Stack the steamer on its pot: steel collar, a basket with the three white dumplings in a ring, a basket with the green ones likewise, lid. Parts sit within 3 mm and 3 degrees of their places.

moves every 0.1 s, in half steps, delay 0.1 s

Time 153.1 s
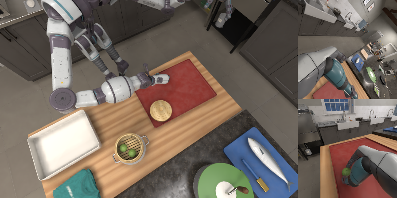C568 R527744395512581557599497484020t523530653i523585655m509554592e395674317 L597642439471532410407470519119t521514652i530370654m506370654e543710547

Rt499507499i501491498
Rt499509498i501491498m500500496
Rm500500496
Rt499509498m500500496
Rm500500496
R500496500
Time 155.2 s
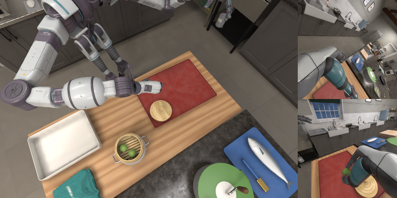C568 R510693351520581555596496471016t523532653i523581655m509556579e360652315 L597642439471532410407470520119t521514652i530370654m506370654e543710547

R462452407499506502500m500499504e462486508
R461458404500508500500t501505499i501496499e464486509
R460462402500508500500t501504499m500500502e471492508
R458470401500508500500i500496499e471498508
R459476399500506500500m500500501e481498505
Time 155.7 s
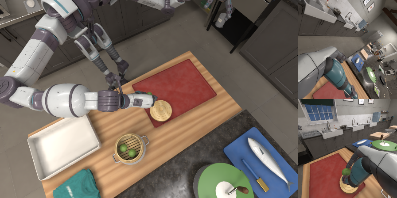C568 R500681326523581553594496465016t523532653i523582655m509555583e349649318 L597642439471532410407470519119t521514652i530370654m506370654e543710547

R458482396500506500500e481498505
R458492396500506500500
R458504396500506500500t500505499i500495499
R459516399499506502500t501506499i501494499m500500499
R460532402499506502500t501507499i501493499m500500498
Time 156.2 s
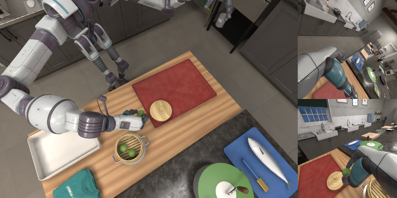C568 R489677298527581552591496460016t523531653i523582655m509555584e345650319 L597642439471532410406470519119t521514652i530370654m506370654e543710546

R462542407500506500500t501508499m500500497e503506499
R467550417500506500500t501509499i501492498m500501497
R471552432i501491498m500501497
R479550450497502501500
R487540464
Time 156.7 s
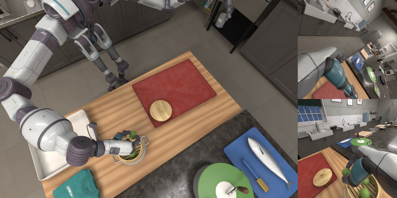C568 R480688275529581552590496456015t523532653i523581655m509556580e346653319 L597642438471532410406470519119t521514652i530370654m506370654e543710547

R494522483
R498508495t500505499i500495499
Ri500496499
Rt500503499i500497499m500499502
R500502500m500499503
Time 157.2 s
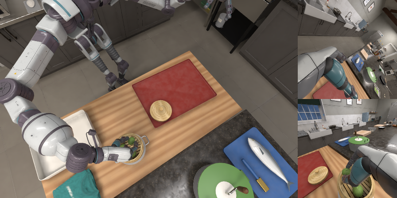C568 R478694270529581551589496455015t523533653i523581655m509556579e347654318 L597642438471532410407470519119t521514652i530370654m506370654e543710547

R499520497m500499504
R497540497501500503500
R497548497
R499544497
R500536500
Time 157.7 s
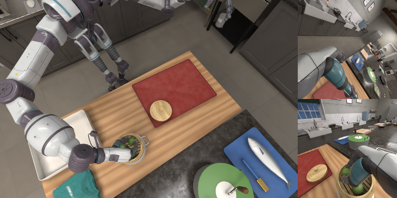C568 R478701270528581551589497455016t523532653i523581655m509555583e347656318 L597642438471532410407470519119t521514652i530370654m506370654e543710547

R500528500e499500502
R499516502
hold
R500502500
hold
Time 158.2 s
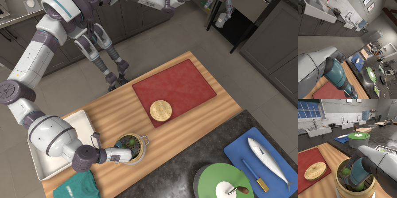C568 R478707270528581551589497455016t523532653i523582655m509555583e347657318 L597642439471532410407470519119t521514652i530370654m506370654e543710547

Rt501505499i501495499
R500498500t500504499i500496499
R502498501m500500501
hold
R502502501t500503500i500497500
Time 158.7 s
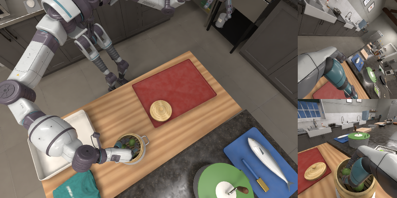C568 R478706270528581551589497455016t523532653i523582655m509555584e347657318 L597642438471532410407470519119t521514652i530370654m506370654e543710547

Rt500501500i500499500
Rt500499500i500501500m500500499
hold
Rt500499500
Rt500499500i500501500
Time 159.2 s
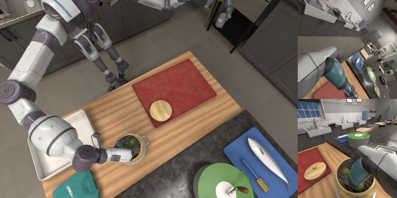C568 R478707270528581551589497455018t523530653i523583655m509555583e348657318 L597642438471532410407470519119t521514652i530370654m506370654e543710547

Rt500497500i499503500
Rt500495500i499506500m500500503
Rt499496500m500500506
Rt499498500m499500507
Rt499500500m499500506
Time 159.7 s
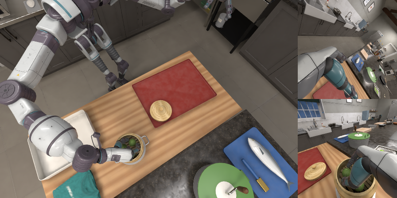C568 R478707270528581551589497455026t522526653i522589655m509554587e348657318 L597642438471532410407470519119t521514652i530370654m506370654e543710547

Rm499500503
Rt500501500m500500503
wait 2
R495470491
R490438483500502500500
R489410485500510500500
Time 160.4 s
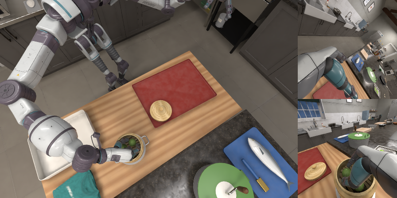C568 R478705269528581551589497455025t522526653i522590655m509554593e348657318 L597642438471532410407470519119t521514652i530370654m506370654e543710547

R497410497500520500500
R520442530500528500500
R543490565500532500500e460484514
R552526579499536502500
R549538576500536500500
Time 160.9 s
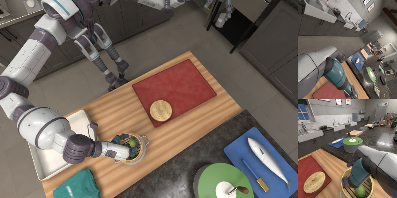C568 R481689273537582545579498439025t522526653i522590655m509554593e341652320 L596642439471532410407470520119t521514652i530370654m506370654e543710547

R543546569500536500500
R541546564500534500500
R539544563498534499500
R539546563498534499500
R541546564500536500500
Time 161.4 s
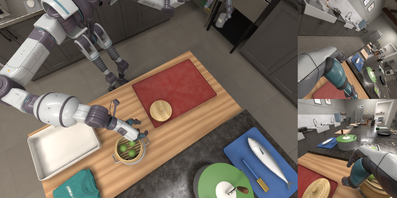C568 R493700291549582530556498417025t522526653i522590655m509554593e338652321 L597642438471532410407470519119t521514652i530370654m506370654e543710547

R541550564499538502500
R543552565499538502500
R546552568500538500500
R549554572500538500500
R551558575499538502500
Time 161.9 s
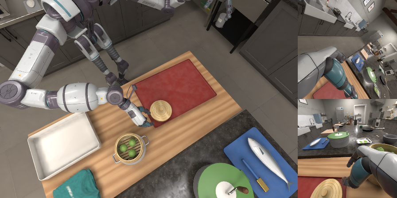C568 R504712308556582512525497403025t522526653i522590655m509554593e351658317 L597642438471532410407470519119t521514652i530370654m506370654e543710547

R550554574498534504500
R547548569498528504500e607536492
R539536557499518502500e590524498
R529528544499510502500e566520501
R517516526e542510502
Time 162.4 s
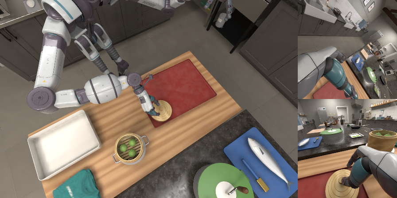C568 R516724325558582497499497400025t522526653i522590655m509554593e378668315 L597643438471532410407470519119t521514652i530370654m506370654e543710547

Re519504501
hold
hold
R506520500
R511538500
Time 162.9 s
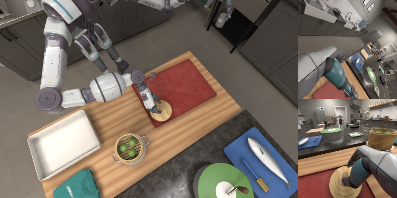C568 R518726328557582496497496400025t522526653i522590655m509554593e383669315 L597642438471532410407470519119t521514652i530370654m506370654e543710547

R513544499
R512534496
R506520500
R502506501
hold
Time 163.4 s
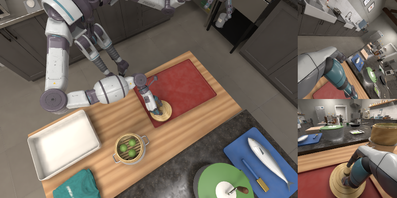C568 R521735328557582496498497400025t522526653i522590655m509554593e385674316 L597642438471532410407470519119t521514652i530370654m506370654e543710547

Rt500501500i501496500
Rt500505500i501493500
Rt500508500i501490500
Rt500511500i501489500
Rt500511500i501493500
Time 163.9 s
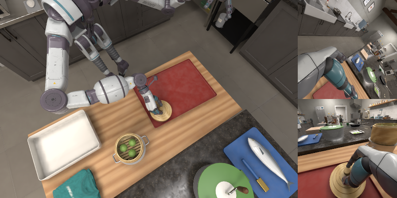C568 R521735328557582496498497400018t522530653i523584655m509554593e385674316 L597642438471532410407470519119t521514652i530370654m506370654e543710547

Rt499505500
Rt500504498i501492497m500500499
Rt501510496i502485495m500499496
Rt502516494i503480493
Ri503483494m500500496
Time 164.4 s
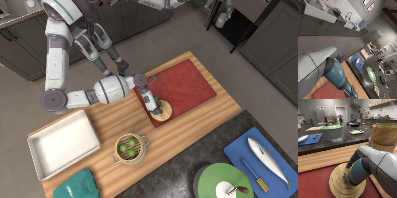C568 R521735328557582496498497400011t522535653i524577655m509554592e385674316 L597642438471532410407470519119t521514652i530370654m506370654e543710547

Rt502518495i503482494m500500496
Rm500500496
Rm500500496
R500494500
R497466497499502502500m500500496e500476496
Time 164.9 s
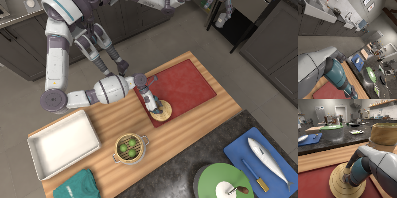C568 R521735328557582496498497400010t522535653i524577654m509554585e385674316 L597642438471532410407470519119t521514652i530370654m506370654e543710547

R493432491
R485406479500504500500i503483495m500500496
R472402469502506501500e465458495
R462400454500508500500e455452494
R459404447500510500500m500502499e454454496
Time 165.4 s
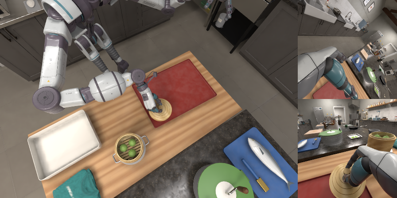C568 R517718324556583494494497400010t522535653i524577655m509554580e381666315 L597642439471532410407470520119t521514652i530370654m506370654e543710547

R454414442500510500500e449464499
R454416438500510500500e448464500
R449422434500510500500e449466503
R448422431500510500500e448470505
R444428430500510500500e449476507
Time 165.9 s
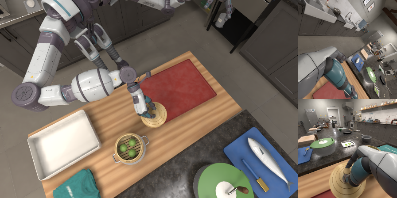C568 R506695308556582489485497401011t521535653i525577655m509556579e368655314 L597642439471532410407470519119t521514652i530370654m506370654e543710547

R441434426500512500500e447478509
R439444421499512502500e447484509
R438450419499510502500e446484510
R437460416500510500500
R435468415498510499500t504518495
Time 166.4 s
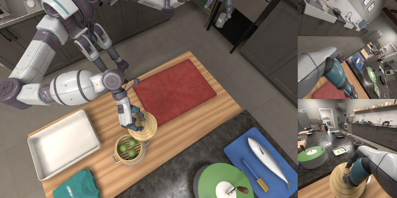C568 R490678288554583484476497403011t521535653i525577655m509556579e353650317 L597643438471532410407470519119t521514652i530370654m506370654e543710547

R436488420500508500500
R443502427500506500500
R455514441
R467520459498502499500
R483514478
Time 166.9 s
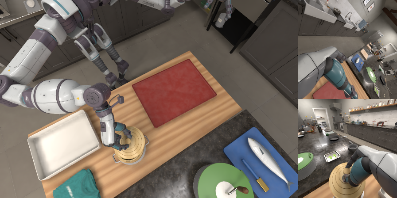C568 R475676267553583481470497405011t523535653i525577655m509556579e342650320 L596642438471532410407470519119t521514652i530370654m506370654e543710547

hold
hold
hold
R502520501
R504542500501500503500e503500499
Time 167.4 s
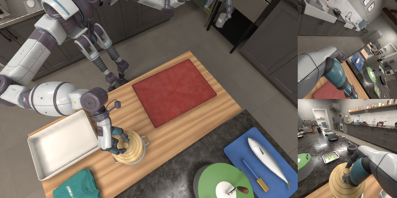C568 R473677264553582480470496405011t523535653i525577655m509556579e340651321 L597642439471532410407470519119t521514652i530370654m506370654e543710547

R505550498
R503542497
R500538500
R500528500
R500514500
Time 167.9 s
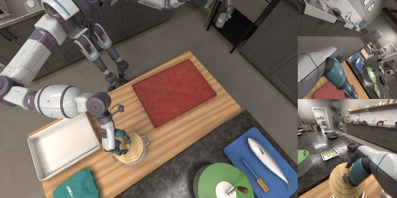C568 R474689264552583481470496405011t523535653i525577655m509556579e340652320 L597642438471532410407470519119t521514652i530370654m506370654e543710547

hold
hold
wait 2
R500502500t502514497i501487496
Rt501505499i500496499
Rt500499500i500501500
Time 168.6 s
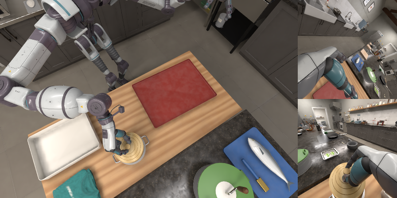C568 R474691264552583480470496405011t523535653i524577655m509556579e340653320 L597642438471532410407470519119t521514652i530370654m506370654e543710547

hold
Rt500499500
Rt500499500i500501500
Rt500497500i500503500
Rt500494500i499508500m500499504
Rm500500507
Rt499498500m500500507
Rt499501500i499501500m500500507
